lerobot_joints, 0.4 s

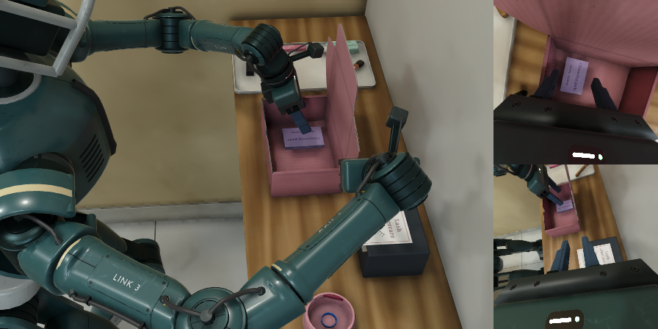R joints 98 46 -82 74 -52 76 -53, 561 -171 222, 10 71 -70, 99 -14 0, 24. L joints 63 27 -54 101 -131 99 49, 543 113 73, 41 -6 -91, -11 -99 1, 63. Torso joints 344. Base. Camera 239 -797 1007, 13 65 -75, 98 -20 0
{"right_j1.pos": 97.9, "right_j2.pos": 46.2, "right_j3.pos": -82.4, "right_j4.pos": 74.1, "right_j5.pos": -51.9, "right_j6.pos": 76.5, "right_j7.pos": -53.3, "right_grip.pos": 22, "left_j1.pos": 63.2, "left_j2.pos": 27.1, "left_j3.pos": -54.2, "left_j4.pos": 100.6, "left_j5.pos": -131.2, "left_j6.pos": 99.2, "left_j7.pos": 48.9, "left_grip.pos": 57, "t1.pos": 344.1, "forward.pos": 0.0, "left.pos": 0.0, "turn_left.pos": 0.0}

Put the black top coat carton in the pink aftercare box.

{"right_j1.pos": 97.8, "right_j2.pos": 46.3, "right_j3.pos": -82.4, "right_j4.pos": 74.1, "right_j5.pos": -51.9, "right_j6.pos": 76.4, "right_j7.pos": -53.4, "right_grip.pos": 22, "left_j1.pos": 68.4, "left_j2.pos": 36.0, "left_j3.pos": -57.9, "left_j4.pos": 109.6, "left_j5.pos": -131.1, "left_j6.pos": 102.7, "left_j7.pos": 62.8, "left_grip.pos": 49, "t1.pos": 345.1, "forward.pos": -0.2, "left.pos": -0.2, "turn_left.pos": 0.0}
